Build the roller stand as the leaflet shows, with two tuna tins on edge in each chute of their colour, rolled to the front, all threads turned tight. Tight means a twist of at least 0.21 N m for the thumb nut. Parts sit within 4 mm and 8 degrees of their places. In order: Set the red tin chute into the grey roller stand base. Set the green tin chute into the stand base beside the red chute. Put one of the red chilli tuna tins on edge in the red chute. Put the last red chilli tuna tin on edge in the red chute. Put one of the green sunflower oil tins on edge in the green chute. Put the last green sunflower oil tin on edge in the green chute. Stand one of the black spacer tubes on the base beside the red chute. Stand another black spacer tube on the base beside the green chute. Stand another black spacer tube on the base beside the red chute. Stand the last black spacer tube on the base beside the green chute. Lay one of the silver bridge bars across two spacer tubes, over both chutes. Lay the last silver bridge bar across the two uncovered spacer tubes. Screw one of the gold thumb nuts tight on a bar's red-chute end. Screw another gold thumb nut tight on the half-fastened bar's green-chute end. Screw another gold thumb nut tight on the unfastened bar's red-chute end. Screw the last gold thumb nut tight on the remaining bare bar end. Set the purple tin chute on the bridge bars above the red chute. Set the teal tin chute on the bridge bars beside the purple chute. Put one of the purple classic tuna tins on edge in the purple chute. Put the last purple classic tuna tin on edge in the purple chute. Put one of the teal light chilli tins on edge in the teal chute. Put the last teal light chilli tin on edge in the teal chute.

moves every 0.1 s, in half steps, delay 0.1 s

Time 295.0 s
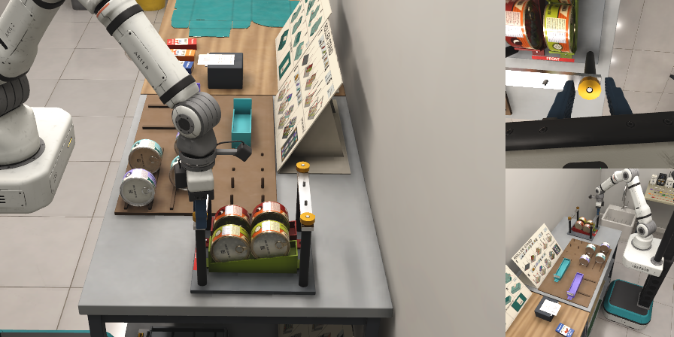C532 R468716543499600501535501406040e407599579

R498500500500394500500
R498500500500394500500
R500500500500394500500
R500500500500394500500
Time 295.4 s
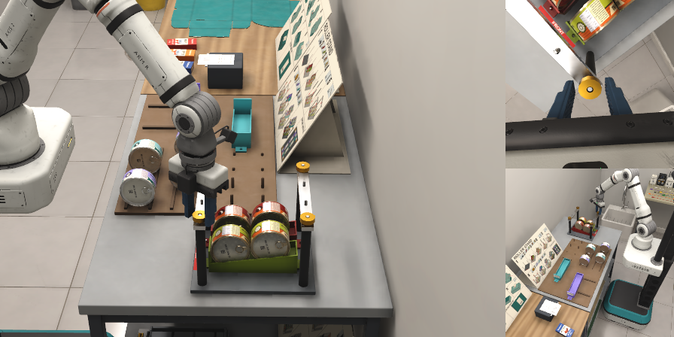C532 R467716544499600500591501459040e407599579

R500500500500394500500
R500498500500392500500
R500498500500392500500
R500500500500394500500
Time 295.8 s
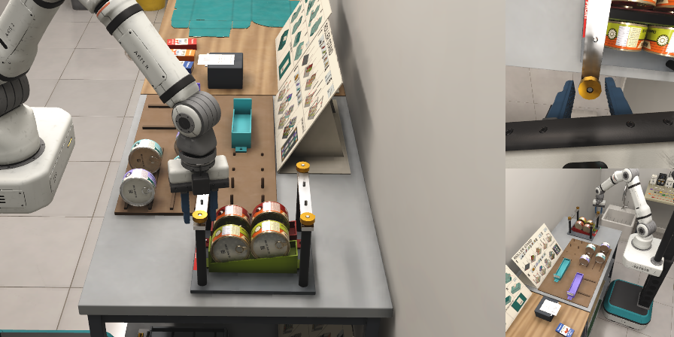C532 R468716544500600500593500538040e407598580

R500500500500394500500
R500500500500394500500
R500500500500394502500
R500500500500394502500
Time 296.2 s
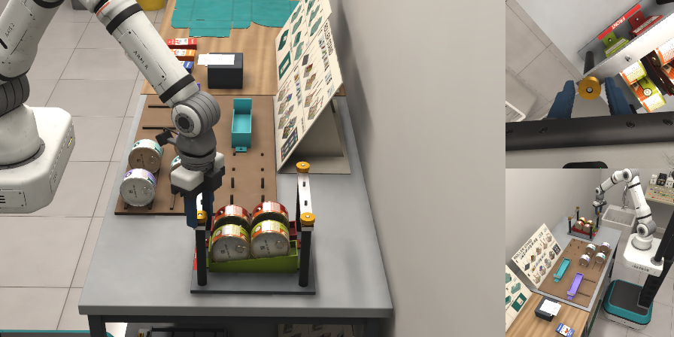C532 R467716544500600500538500593040e407598580

R500500500500394500500
R498500500500394500500
R498498500500394500500
R500498500502394500500
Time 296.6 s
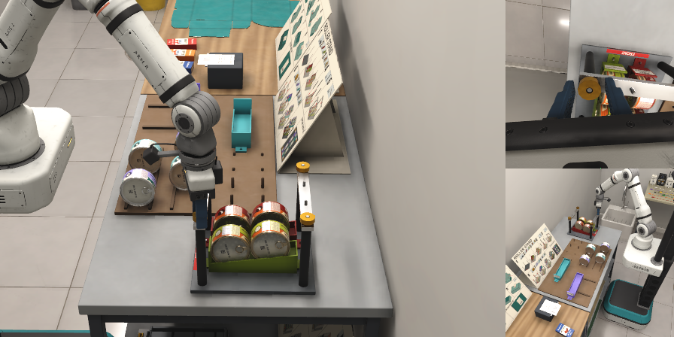C532 R467716544500600500460500592040e406598580

R500500500502394500500
R500500500500392500500
R500500500500392500500
R500500500500394500500
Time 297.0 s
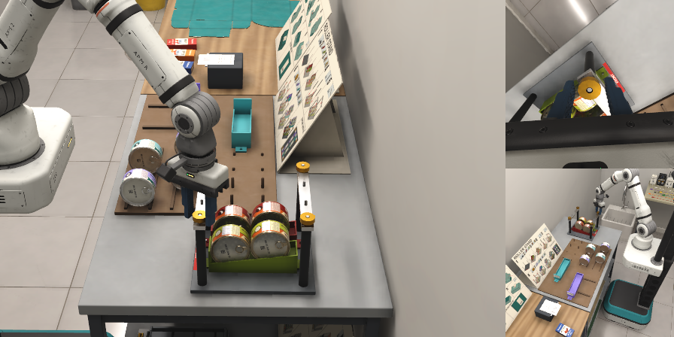C532 R467716544500600501406500535040e407599579

R500500500500394500500
R500500500500394500500
R500498500500394500500
R500500500500402500483
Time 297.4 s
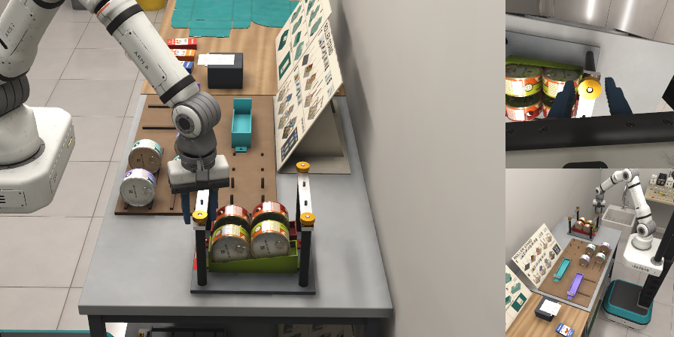C532 R468716544499600500410500457040e407599579

R500500500500444500500
R500500500500488500500
hold
hold
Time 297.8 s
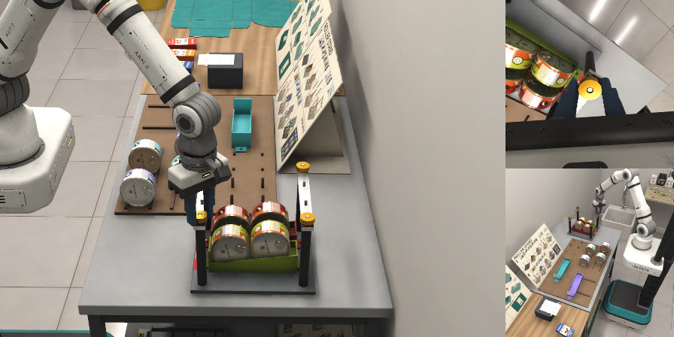C532 R468716543499600500422500437028e407599579

hold
hold
R500500500500502500495
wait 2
R500498500500544498500
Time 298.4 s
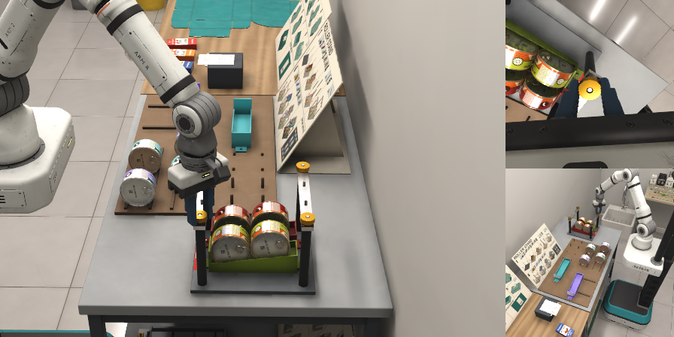C532 R468716543499600500421500438027e407599579

R500500500500588498500
R500500500500604500500
R500500500500606500500
R500500500500608500500
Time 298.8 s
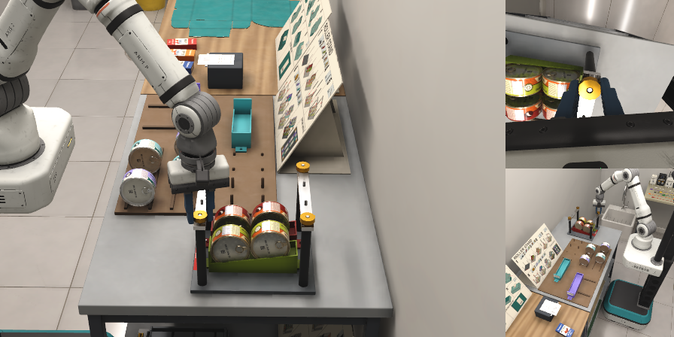C532 R468716543500600500400500495027e407599579

R500500500500608500500
R500500500500606500500
R500500500500606500500
R500500500500606500500
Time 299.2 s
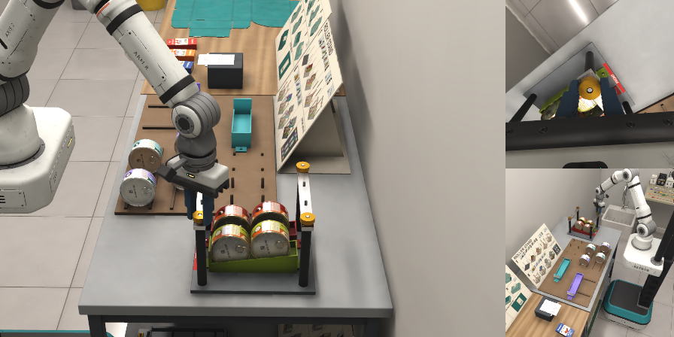C532 R467716543500600500427499568027e407599579

R500500500498606500500
R500500500498606500500
R500500500500608500500
R500500500500608500500
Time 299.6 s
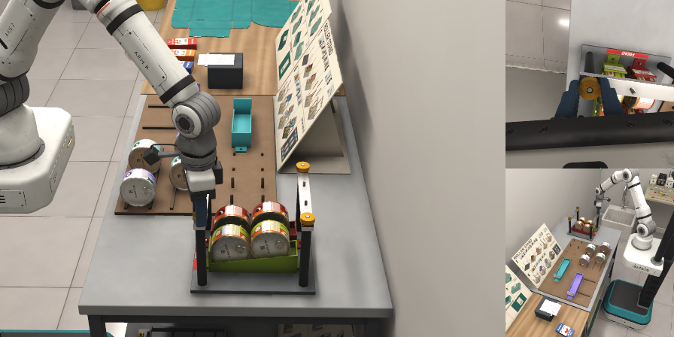C532 R467716544499600500498500600027e407599579

R500500500498606500500
R500500500498606500500
R500500500500606500500
R500500500500606500500
